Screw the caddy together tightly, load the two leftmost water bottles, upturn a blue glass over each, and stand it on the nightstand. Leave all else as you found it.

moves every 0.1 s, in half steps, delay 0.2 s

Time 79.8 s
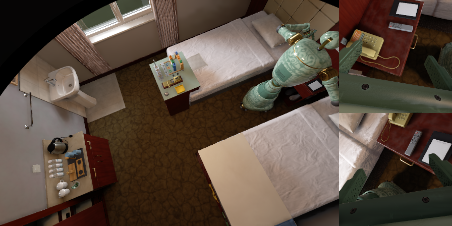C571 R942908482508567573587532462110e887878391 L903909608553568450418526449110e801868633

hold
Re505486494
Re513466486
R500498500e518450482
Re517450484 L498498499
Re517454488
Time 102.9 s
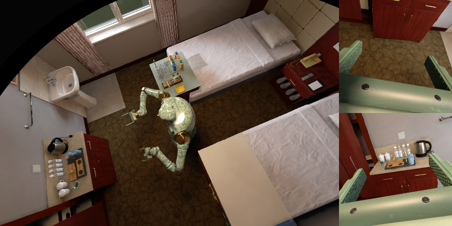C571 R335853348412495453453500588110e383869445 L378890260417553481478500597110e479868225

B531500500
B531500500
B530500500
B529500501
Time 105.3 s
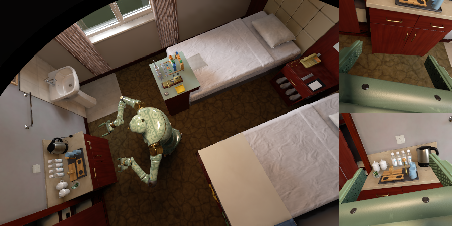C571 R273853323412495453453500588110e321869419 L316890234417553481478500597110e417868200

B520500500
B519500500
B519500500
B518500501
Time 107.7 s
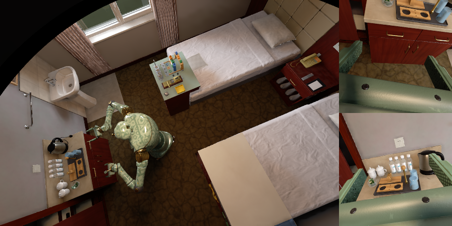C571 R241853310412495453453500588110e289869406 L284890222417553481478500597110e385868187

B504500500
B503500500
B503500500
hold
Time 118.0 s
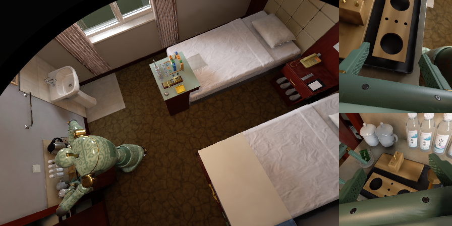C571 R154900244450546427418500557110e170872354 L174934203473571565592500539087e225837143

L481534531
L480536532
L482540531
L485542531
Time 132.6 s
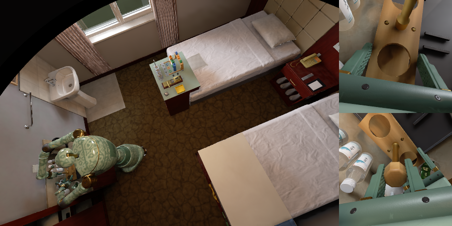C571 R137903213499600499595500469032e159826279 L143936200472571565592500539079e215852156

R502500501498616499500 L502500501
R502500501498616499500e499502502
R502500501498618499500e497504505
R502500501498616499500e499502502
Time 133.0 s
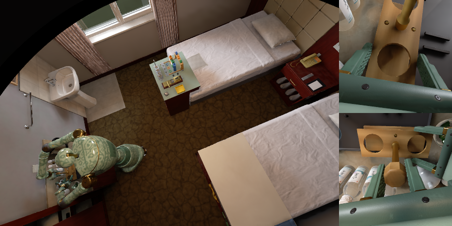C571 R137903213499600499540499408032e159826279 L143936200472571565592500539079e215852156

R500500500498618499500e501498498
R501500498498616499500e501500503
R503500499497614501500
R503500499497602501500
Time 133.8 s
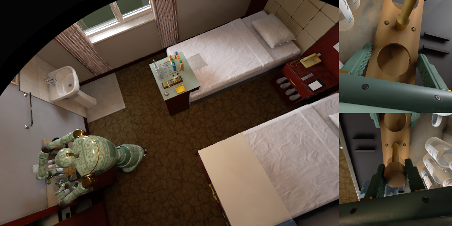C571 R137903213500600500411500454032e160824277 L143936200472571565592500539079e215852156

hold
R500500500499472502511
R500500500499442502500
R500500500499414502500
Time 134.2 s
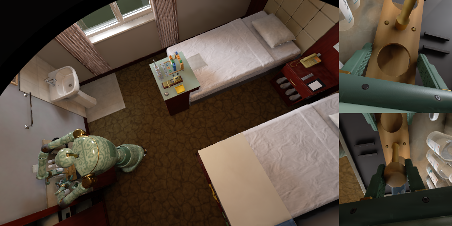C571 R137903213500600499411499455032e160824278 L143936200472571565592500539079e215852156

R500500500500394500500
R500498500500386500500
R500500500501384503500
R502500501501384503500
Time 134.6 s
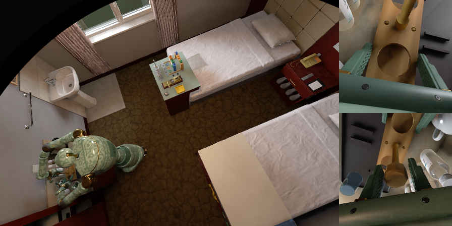C571 R137903213500600499456499410043e158830280 L143936200472571565592500539079e216852155

R502500501502382501500
R500498500502382501500
R500500500500384500500e497520505
R502500501500384500500
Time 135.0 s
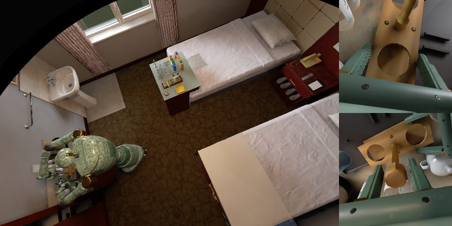C571 R137903213499600499537499407043e156836282 L143936200472571565592500539079e215852155

R502498501502382501500
R502500501502384501500
R500500500499384502500
R502500501499386502500
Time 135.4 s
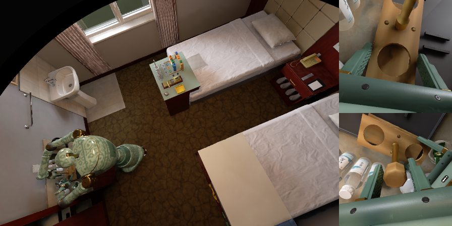C571 R137903213500600499594500466043e156840282 L143936200472571565592500539079e215852156

R502498501502384501500
R502498501502382501500
R501500498500384500500
R500500500499384502500e501518503
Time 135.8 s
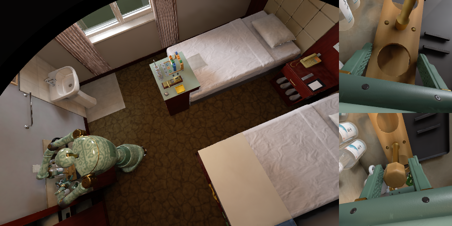C571 R137903213500600499588501547043e156845283 L143936200472571565592500539079e215852156

R502500501501382503500
R502498501501384503500
R502500501500384500500
R500500500500382500500
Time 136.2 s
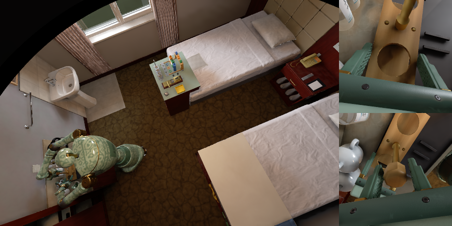C571 R137903213499600499525501597043e156849283 L143936200472571565592500539079e215852156

R500500500501384503500
R502498501501384503500
R502498501500382500500
R502500501500384500500
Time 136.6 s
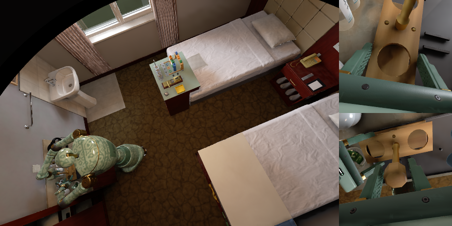C571 R137903213499600499444500583043e157854282 L143936200472571565592500539079e215852156

R500500500499388502500
R503500499499400502500
R502498501501418503500e501504498
R502498501502452501500
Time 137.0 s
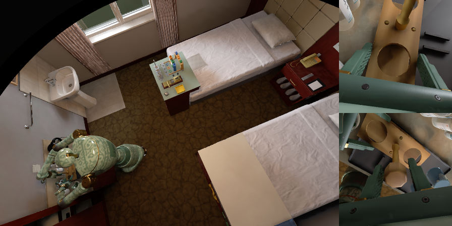C571 R137903213499600498401500516043e159858282 L143936200472571565592500539079e215852156

R500498500500482500500
hold
hold
R502500501500528500478
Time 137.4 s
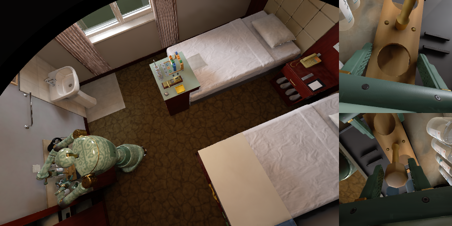C571 R137903213499600499401499486043e159857282 L143936200472571565592500539079e215852156

R502500501500558500500
R502500501498586499500
R502498501499604497500
R502500501499614497500
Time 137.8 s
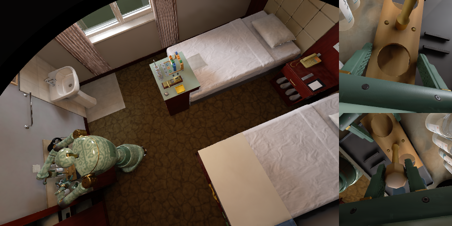C571 R137903213499600499401499513033e158856282 L143936200472571565592500539079e215852156

R502498501501616498500
R502498501498618499500
R502498501498618499500
R502498501498616499500
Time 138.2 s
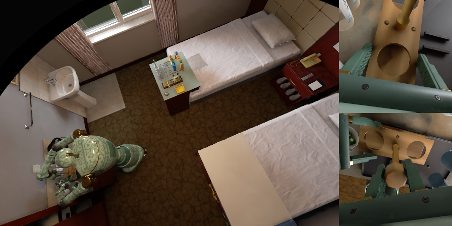C571 R137903213499600499442500581033e157853283 L143936200472571565592500539079e215852155

R502498501498616499500
R501500498496618498500
R501500498496616498500
R501498498496616498500e496474503
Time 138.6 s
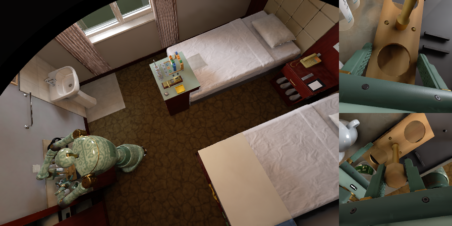C571 R137903213499600500521501598033e157849283 L143936200472571565592500539079e215852156

R501498498497618501500
R501498498497616501500
R500498500497618501500
R500498500497616501500
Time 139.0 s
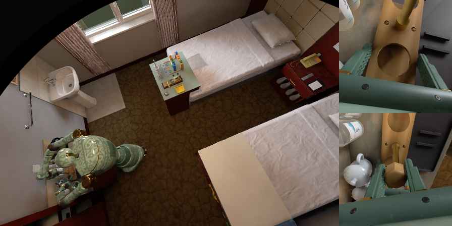C571 R137903213500600499587501550033e156844283 L143936200472571565592500539079e215852156

R500498500497616501500
R500498500500616500500
R500498500500616500500
R500500500500616500500e503470495
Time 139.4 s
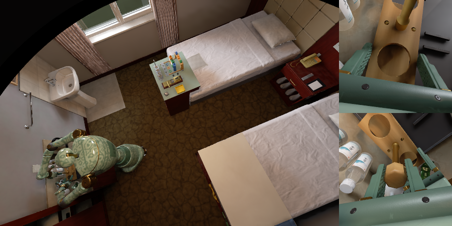C571 R137903213500600499595500468033e156840282 L143936200472571565592500539079e215852156

R502500501498616499500
R500500500498618499500
R500500500498616499500
R500500500498616499500
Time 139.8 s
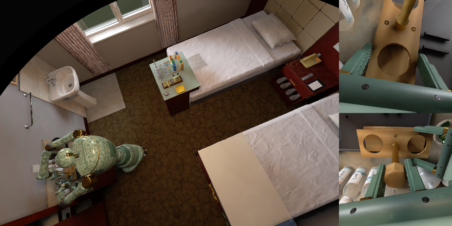C571 R137903213499600499550499413033e156835282 L143936200472571565592500539079e215853155

R502500501498616499500
R500500500498618499500e510468494
R500500500497614501500
R499500502497602501500
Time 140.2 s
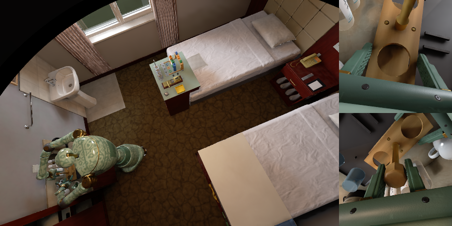C571 R137903213500600499459499409033e158829279 L143936199472571565592500539079e215852155

R501500503499582502500
R501500503499548502500
hold
R499500502
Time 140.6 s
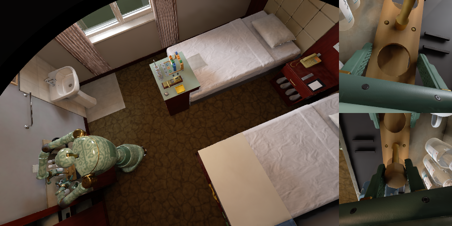C571 R137903213500600499411499454033e159825278 L143936199472571565592500539079e216852155

hold
R499500502500494500511
R499500502500472500500
R502500501499444502500
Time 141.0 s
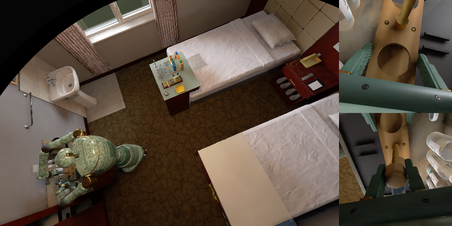C571 R137903213500600499410499457033e159825278 L143936199472571565592500539079e216852155

R503498499499414502500
R502498501501396503500
R500498500502388501500
R500498500502382501500e495522506
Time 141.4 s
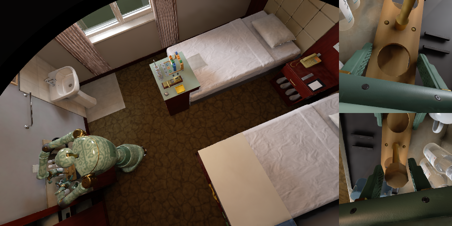C571 R137904213499600498438498421044e158829280 L143936200472571564592500539079e215852156

R500500500500382500500
R502500501500384500500
R502498501502384501500
R502500501501382503500
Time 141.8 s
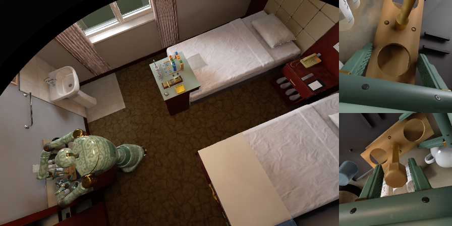C571 R137904213500600498517499401044e156834281 L143936200472571565592500539079e215852155

R502500501500384500500
R500500500502384501500
R500498500501382503500e500518500
R502500501499384502500
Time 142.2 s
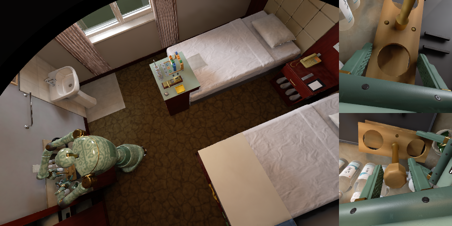C571 R137903213500600499585499447044e156840282 L143936200472571565592500539079e215852155

R502498501500384500500
R502500501502384501500
R500500500501384503500
R502500501501384503500
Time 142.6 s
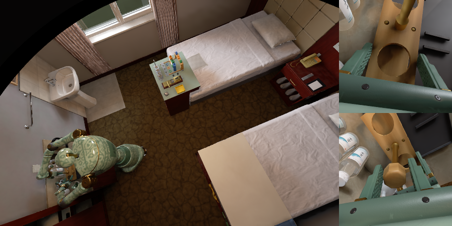C571 R137903213500600498596501528044e156844283 L143936200472571564592500539079e215852156

R502500501502384501500
R502498501502384501500
R502500501500384500500
R500498500499384502500e502514501
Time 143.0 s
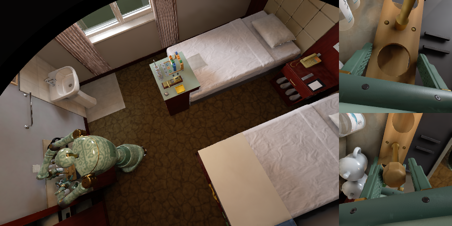C571 R137904213500600499544501590044e157849283 L143936200472571565592500539079e215852156

R500498500499384502500
R502498501501384503500
R502500501502384501500
R503500499500382500500
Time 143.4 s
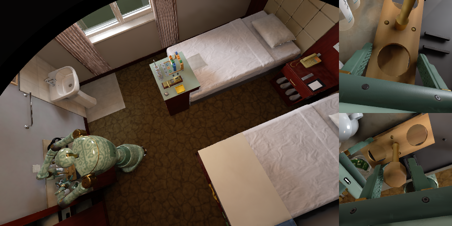C571 R137903213499600498463501593044e157853283 L143936200472571565592500539079e215852156

R500500500500384500500
R502498501499386502500
R502498501499398502500
R500500500499418502500
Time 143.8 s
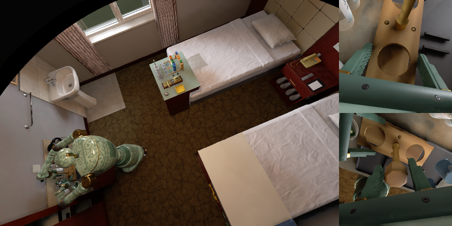C571 R137903213500600499406500535044e158857282 L143936200472571565592500539079e215852156

R500500500502452501500
R502500501502482501500
R502498501
hold
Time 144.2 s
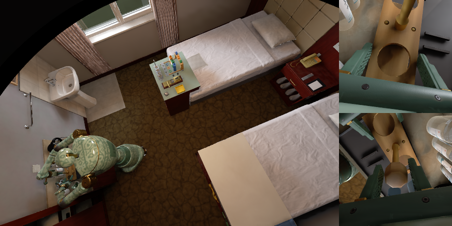C571 R137903213499600499401499487044e159858281 L143936200472571565592500539079e215852156

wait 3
R502498501
hold
hold
R500498500498528499478
R500498500498558499500
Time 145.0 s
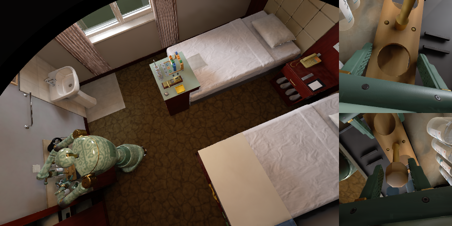C571 R137903213499600499401499486044e159858281 L143936200472571565592500539079e215852156

R501498503500586500500
R502500501500606500500
R502500501498616499500
R502500501498616499500e491478505
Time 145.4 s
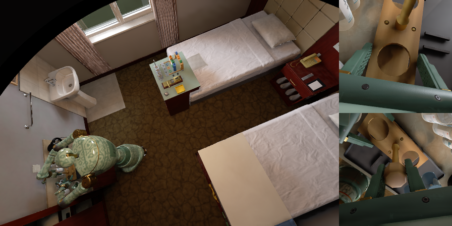C571 R137903213499600499409500541032e158856282 L143936199472571565592500539079e215852156

R502500501499616497500
R502500501499616497500
R502500501498616499500
R502500501498616499500
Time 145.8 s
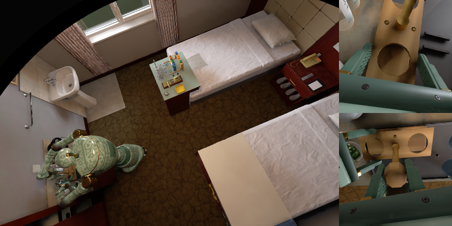C571 R137903213499600499470501595032e157852283 L143936199472571565592500539079e215852155

R502500501498616499500
R500500500498618499500
R500500500498616499500
R500500500498616499500
